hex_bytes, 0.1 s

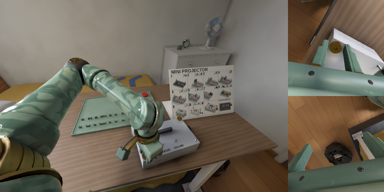R 528 304 -109, 0 100 0, -100 0 3, 110. L 5 401 190, 0 100 0, -54 0 84, 33. Base. Head 36 35. Camera 1284, 0 58 82, 100 0 0

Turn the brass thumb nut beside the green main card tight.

8008008008008008000007FC80180B8027F9596FFB800800800800800
